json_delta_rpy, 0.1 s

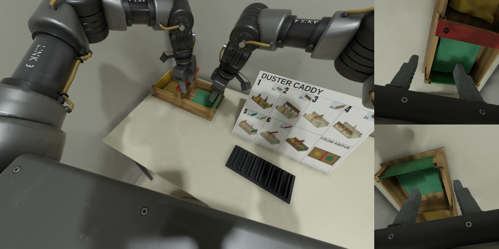R 595 15 173, 14 18 -97, -95 28 -9, 55. L 618 147 175, 9 -9 -99, 96 -24 11, 60. Head 15 55. Camera 120 18 593, 56 15 -82, 26 -97 0

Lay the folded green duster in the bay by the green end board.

{"right": {"position": {"x": -17.5, "y": 1.7, "z": 11.0}, "rotation": {"roll": -0.4, "pitch": 1.4, "yaw": 0.1}, "grip": 0.53}, "left": {"position": {"x": -13.4, "y": 13.4, "z": 10.6}, "rotation": {"roll": 0.4, "pitch": 1.1, "yaw": -0.1}, "grip": 0.56}}
